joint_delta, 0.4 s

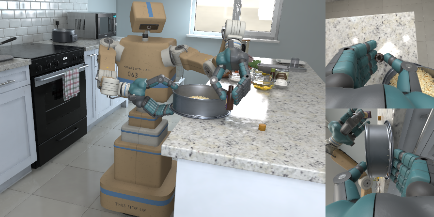R joints 79 -9 38 87 -71 106, 634 326 955, -14 99 -10, 1 -10 -100, 74, tips 0 -51 180, 43 48 184, 14 48 184, -14 48 184, -43 48 184. L joints 76 58 52 -140 95 -104, 760 575 1033, 59 8 -81, 1 -100 -9, 18, tips 0 24 180, 43 -19 183, 14 -19 183, -14 -19 183, -43 -19 183. Torso joints 301. Camera 1873 639 1324, -92 -26 -31, -28 96 4

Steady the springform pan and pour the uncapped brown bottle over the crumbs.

R498500501505501497485t500515499i500493500m500493499r500493499l500493499 L444494496525439565485t500488496i500507498m500507498r500507498l500505498
